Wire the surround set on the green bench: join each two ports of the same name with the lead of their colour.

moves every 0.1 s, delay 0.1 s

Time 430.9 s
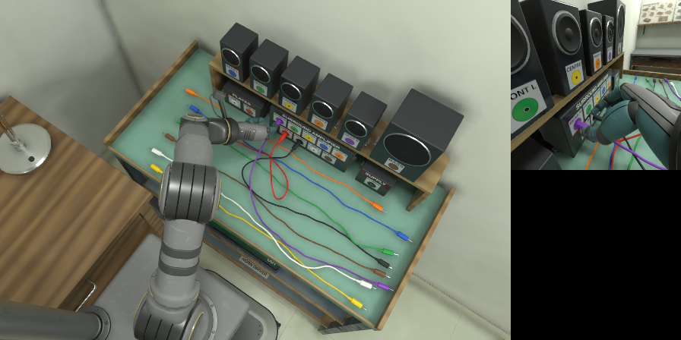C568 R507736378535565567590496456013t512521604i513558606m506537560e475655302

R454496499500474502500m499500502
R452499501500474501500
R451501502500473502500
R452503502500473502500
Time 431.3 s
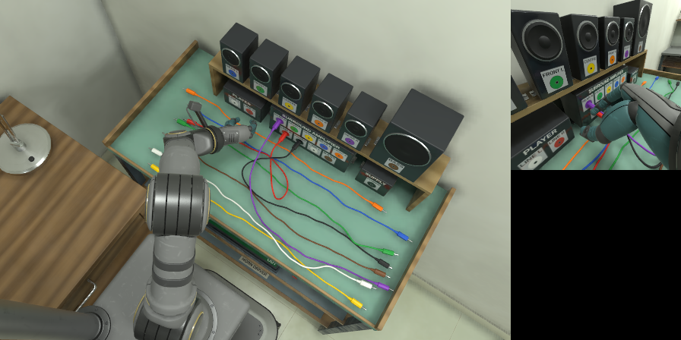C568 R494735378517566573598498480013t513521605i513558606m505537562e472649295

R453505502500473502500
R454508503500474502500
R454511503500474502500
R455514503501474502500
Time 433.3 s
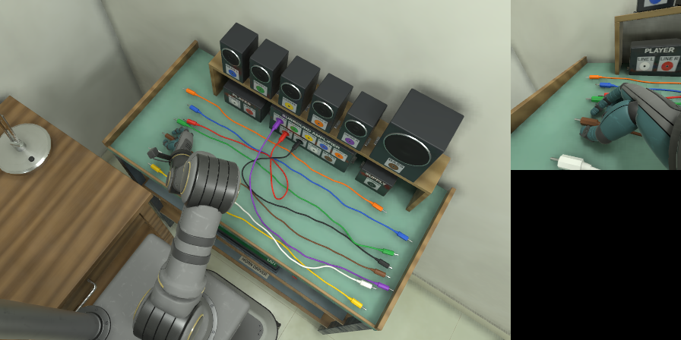C568 R442763381437563545560503580013t513521605i513558606m505537563e482666310

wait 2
R501502500t500503500i500496500
R502505500t500506500i500493500
R502506500
Rt500505500i500493500
Rt500505500i501493500
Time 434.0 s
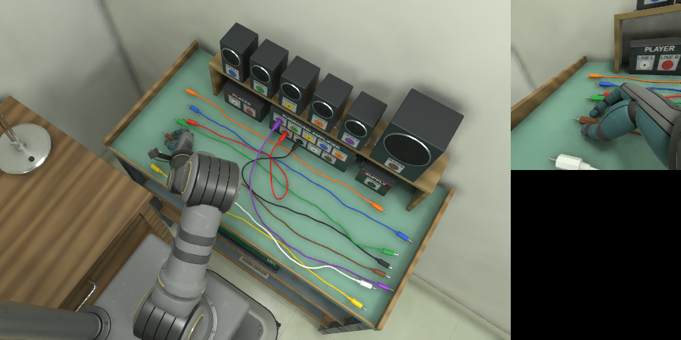C568 R443764381437563545560503580006t513526605i513552606m505537563e482667310

Rt500505500i501493500
Rt500503499i501495498
Rt500508497i501490496m500500498
Rt501513495i502486494m501500497
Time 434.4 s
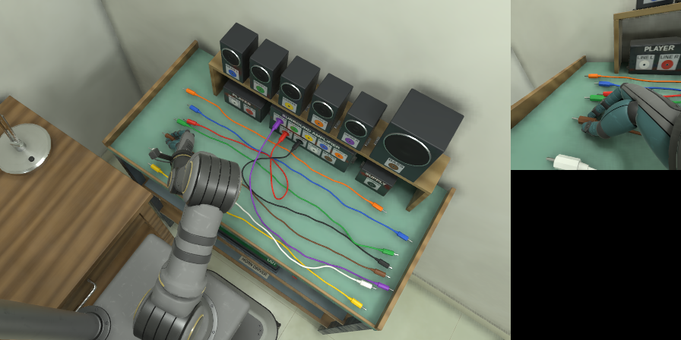C568 R443765381437563546560503580002t513528605i514549607m505537563e482668311

Rt501515495i502485494
Rt501515495m500500497
Rm500500497
R500500499
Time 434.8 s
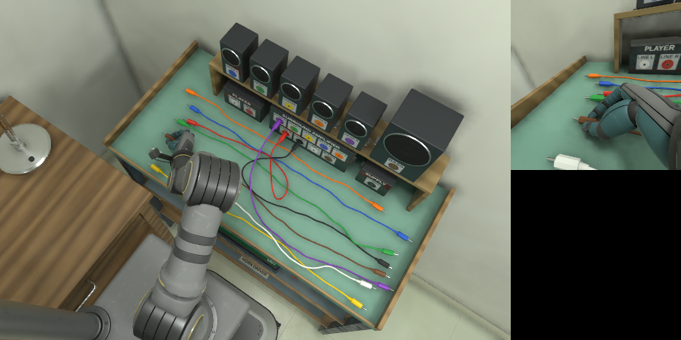C568 R443765381437563546560503580001t513528605i513548606m505537559e482668311

R500496499500502500500
R501491498500504500500m500500497
R506483495500508500500t501513496i502487495
R513476489500512499500t501508497i502491497
R525473480500517499500t500507498i501493498m500500498
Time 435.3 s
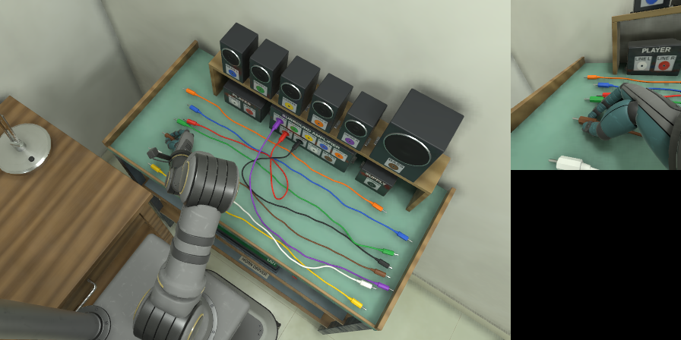C568 R443763381439563548563503577002t513528605i513548606m505537556e481665310

R535473471500521499500
R543473466500524499500t501508498i501492498
R548473464500525499500t501510497i502490496
R553473469500526498500t501511497i502489496
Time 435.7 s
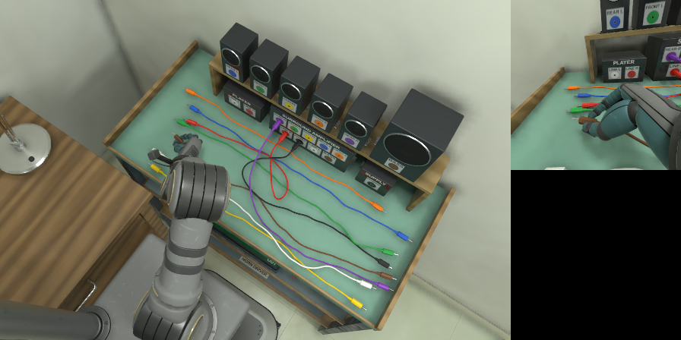C568 R453754374450564559578502563002t513528605i513548606m505537554e478656302

R558473476500526498500t501513496i502488495m500501499
R562473483500526498500t502514495i502487495
R564475487500525499500t501515495i502486495
R563478487500525499500
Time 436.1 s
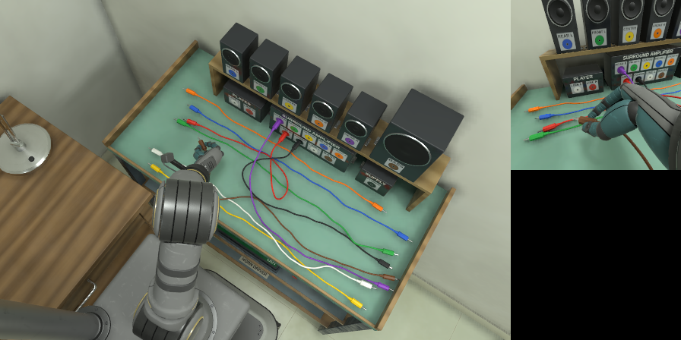C568 R468747366467564569591501542002t513528605i514548606m505538553e475647291

R561482485500525499500
R557488482500526499500t501510497i502489496
R554494479500526499500t502512496i502488495
R550501475500526498500t502513496i503486495
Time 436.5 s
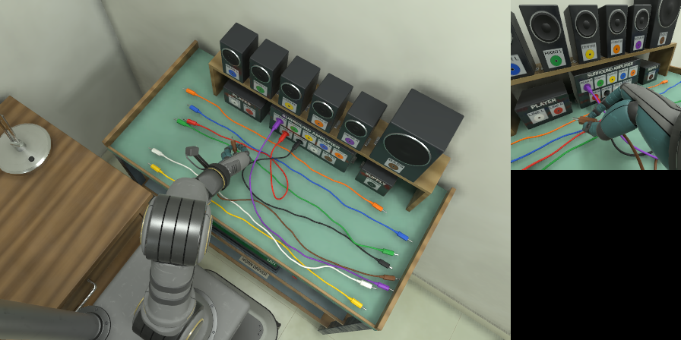C568 R490740361490565576599500513002t513528604i513548606m505538553e474643284

R547506472499526498500t501512496i502488495
R545511470499526498500t501508498i501492498
R545515471499526499500t501509497i501491497
R550518478500526499500t501507498i501493498
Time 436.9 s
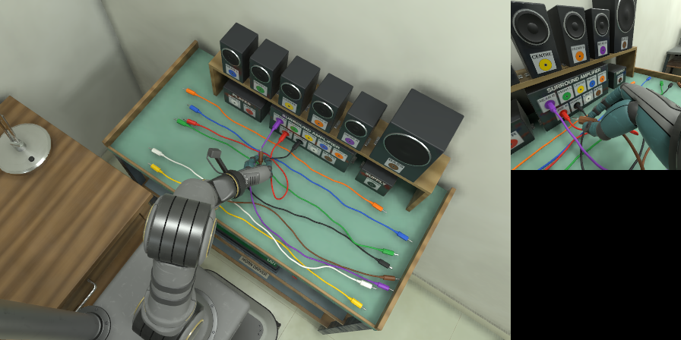C568 R506741353513565575599498485002t513528604i514548606m505538553e475643285

R555519486500525499500m500499501
R559520494500525498500e529524524
R559520498500524498500
R554521503500521498500t500508498i501492497m500500501
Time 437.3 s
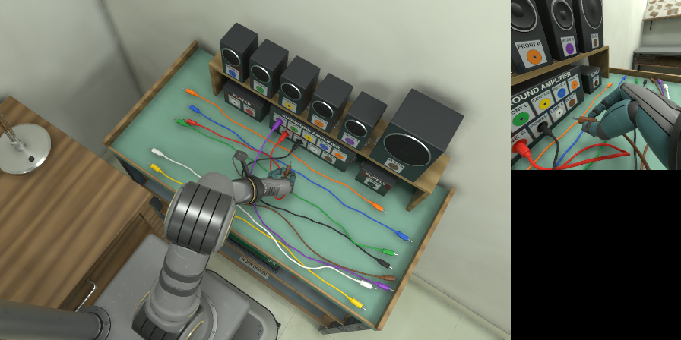C568 R524747347534565568591497458002t513528604i514548606m505537554e482649291

R546523508500516499500t500509497i501490496
R535523514500510499500t501511497i502489496m500501499
R525522517t501513496i502488496
R518517517500502500500t501514495i502487495
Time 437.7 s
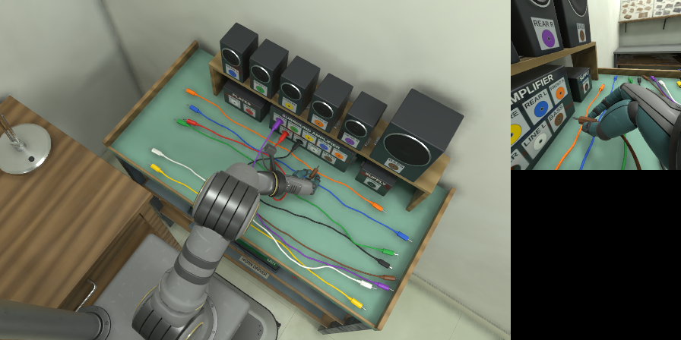C568 R539754349548564560581496441002t513528605i513548606m505537554e490658298

R512511515t501515495i502485494
R508505510t501510497i502489496
R504502506t500507498i501493498
Rm500499501
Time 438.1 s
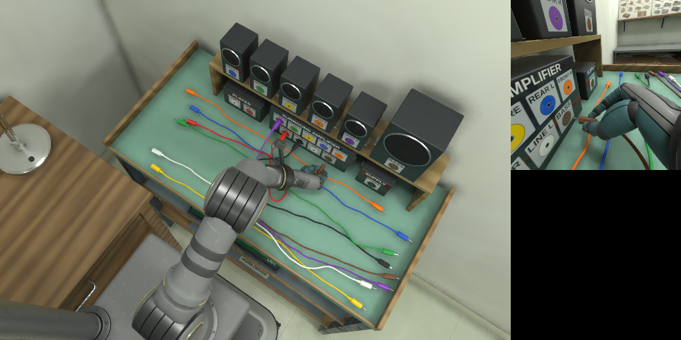C568 R544758353549564559579495439002t513529604i513548606m505538553e493664302

hold
hold
R501500501
R502501503
R503501504
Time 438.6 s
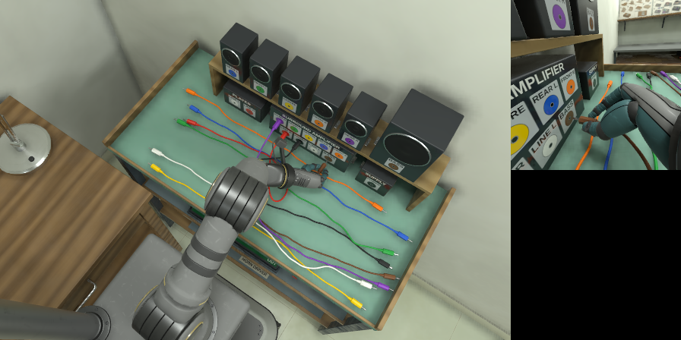C568 R545758355549564559579496439002t513528604i513549606m506537554e493664302

R503501505
R503500505
R503500504
hold
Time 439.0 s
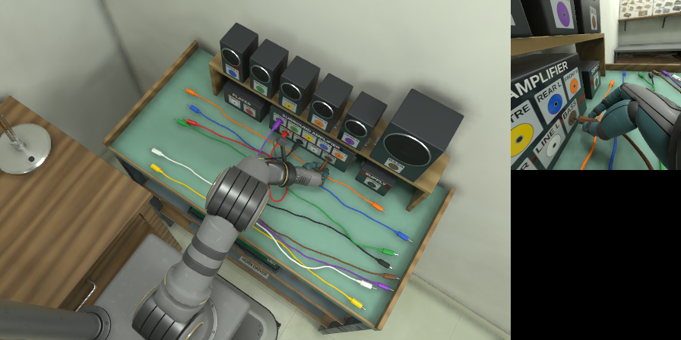C568 R545759356549564559579496439002t513528604i513549606m506537554e493665303

hold
hold
hold
R502499501
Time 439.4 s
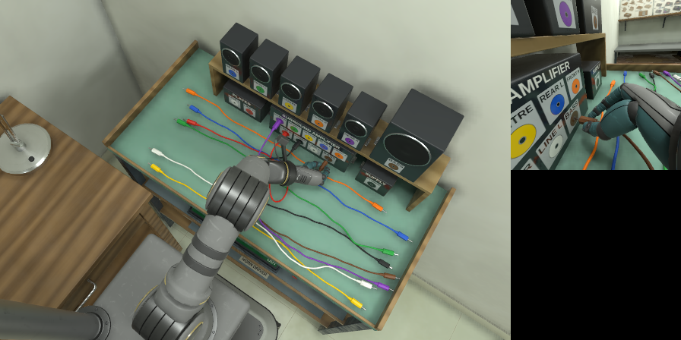C568 R546759357549564559579496439002t513528604i513549606m506537554e493666303

R502499502t501508498i502490497
R503499503t501510497i502489496
R503500504t501511497i502487496m500501499
R504500505t502513496i502487495
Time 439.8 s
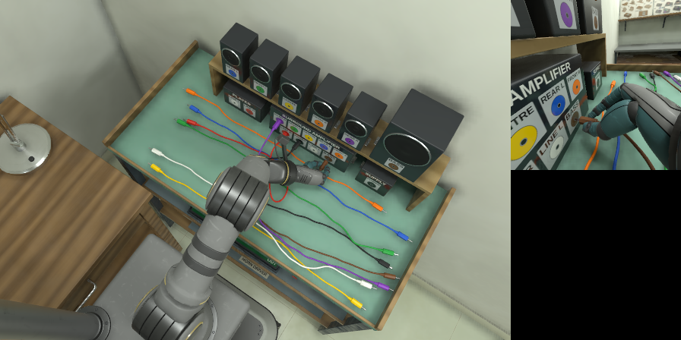C568 R546758357549564559579496439002t512528604i514548606m506537554e493666303

R504500506t502514495i502486494
R504500505i503485494
Rt503515495
R502501503t503514495
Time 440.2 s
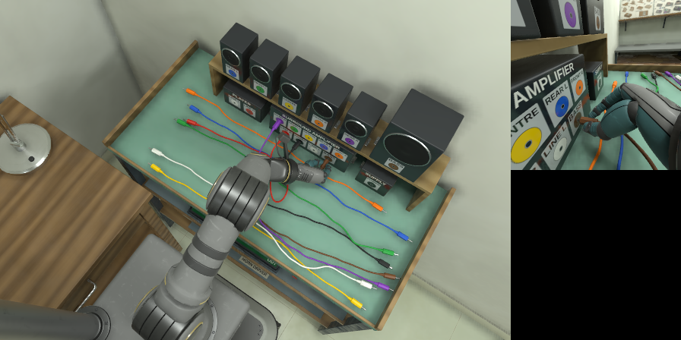C568 R547758358549564559579495439002t512529604i513548606m506538553e494666303

hold
hold
R501503505500504500500t505520492i503478490
R501504507500508500500t506524490i504474487
